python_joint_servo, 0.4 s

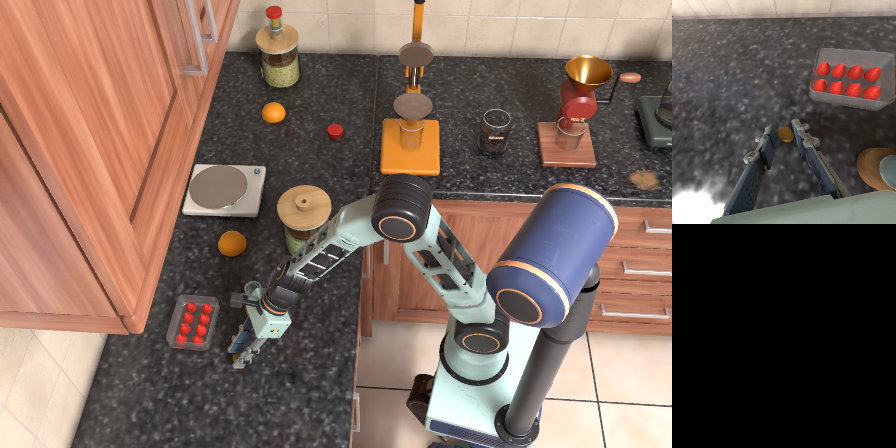R joints -6 24 -3 124 -97 -20 -112, 544 118 50, 45 35 -82, 61 -79 0, 31. Torso joints 379. Base. Camera 66 735 1445, 21 -58 -78, -96 -29 -4
arm.servo_j([-0.096, 0.413, -0.049, 2.172, -1.685, -0.351, -1.960])
arm.gripper.move(0.031)
torso.move(0.379)
base.move(0.000, 0.000, 0.000)

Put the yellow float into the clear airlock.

arm.servo_j([-0.104, 0.399, -0.058, 2.171, -1.722, -0.356, -1.919])
arm.gripper.move(0.018)
